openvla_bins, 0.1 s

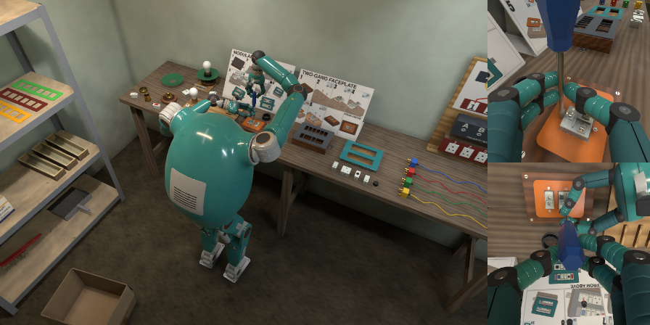R 62 -369 1891, -5 63 77, -91 -35 23, 11, tips 0 -15 145, 12 17 146, -12 10 146. L 50 -278 1973, 94 30 17, -12 74 -66, 1, tips 0 3 143, 12 -14 147, -12 -17 148. Base. Camera 2171, 0 -68 -73

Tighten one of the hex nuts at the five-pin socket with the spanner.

128 128 128 128 129 129 0 128 128 128 128 128 128 128 128 128 128 128 128 128 128 128 0 128 128 128 128 128 128 128 128 128 128 128 128
